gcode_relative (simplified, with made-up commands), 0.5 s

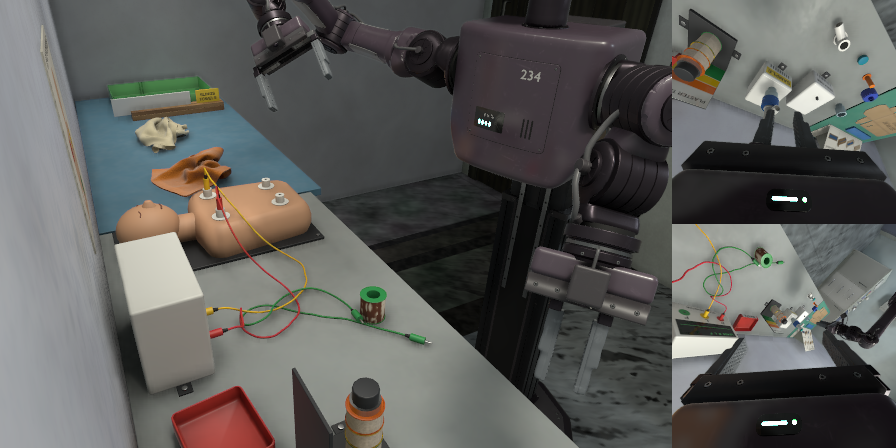R 409 -274 1211, 23 73 -65, -57 64 52, 110. L 563 337 1060, 48 14 -87, -29 96 0, 27. Base. Camera 994 456 1448, -60 -64 -49, -73 68 1

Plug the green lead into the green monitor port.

T1 G91 G1 X19.8 Y69.4 Z-22.1 A5.9 B-15.1 C17.1 S110.0
T2 G91 G1 X0.3 Y0.1 Z-0.2
